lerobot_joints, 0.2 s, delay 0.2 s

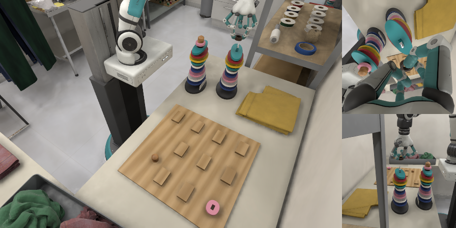R joints -42 15 92 -9 77 113, 466 320 355, 5 -16 -99, 37 -91 17, 53, tips 0 28 100, 26 -8 108, 24 24 148, -19 37 147, -26 -8 108. Torso joints 690. Base. Camera 719 -626 842, -37 54 -76, 83 56 0
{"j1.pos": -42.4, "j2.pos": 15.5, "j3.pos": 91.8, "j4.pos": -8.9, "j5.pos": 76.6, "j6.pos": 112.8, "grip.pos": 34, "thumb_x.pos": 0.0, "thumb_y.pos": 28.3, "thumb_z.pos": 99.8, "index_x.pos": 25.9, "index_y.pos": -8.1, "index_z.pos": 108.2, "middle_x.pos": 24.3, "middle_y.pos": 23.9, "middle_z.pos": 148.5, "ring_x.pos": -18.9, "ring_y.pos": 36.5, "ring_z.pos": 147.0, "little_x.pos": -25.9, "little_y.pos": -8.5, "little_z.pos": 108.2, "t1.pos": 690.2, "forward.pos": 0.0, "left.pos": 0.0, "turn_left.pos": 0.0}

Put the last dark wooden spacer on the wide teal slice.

{"j1.pos": -43.7, "j2.pos": 19.9, "j3.pos": 89.5, "j4.pos": -8.7, "j5.pos": 74.5, "j6.pos": 114.4, "grip.pos": 24, "thumb_x.pos": 0.0, "thumb_y.pos": 27.6, "thumb_z.pos": 100.2, "index_x.pos": 25.4, "index_y.pos": -8.0, "index_z.pos": 109.0, "middle_x.pos": 16.9, "middle_y.pos": 23.4, "middle_z.pos": 147.3, "ring_x.pos": -11.5, "ring_y.pos": 34.5, "ring_z.pos": 145.2, "little_x.pos": -25.2, "little_y.pos": -8.0, "little_z.pos": 108.7, "t1.pos": 690.2, "forward.pos": 0.1, "left.pos": -0.1, "turn_left.pos": 0.0}
